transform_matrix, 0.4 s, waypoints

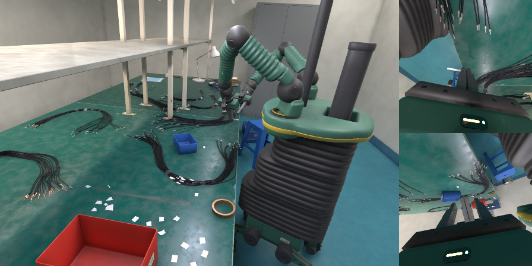R 405 -26 917, 0 87 -50, -100 0 0, 50. L 407 9 891, 1 -50 -87, 100 0 0, 1. Base. Camera -143 1218 1362, 49 -77 -41, -83 -56 6
right matrix: -0.001 -1.000 0.004 0.405 -0.501 0.004 0.865 -0.026 -0.865 -0.001 -0.501 0.917; gripper: 0.050
left matrix: -0.001 1.000 0.005 0.407 0.868 0.004 -0.496 0.009 -0.496 0.004 -0.868 0.891; gripper: 0.001
base: 0.000 0.000 0.000

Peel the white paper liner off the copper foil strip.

right matrix: -0.001 -1.000 0.004 0.405 -0.498 0.004 0.867 -0.017 -0.867 -0.001 -0.498 0.911
left matrix: -0.003 1.000 0.003 0.407 0.867 0.004 -0.498 0.008 -0.498 0.002 -0.867 0.890; gripper: 0.000
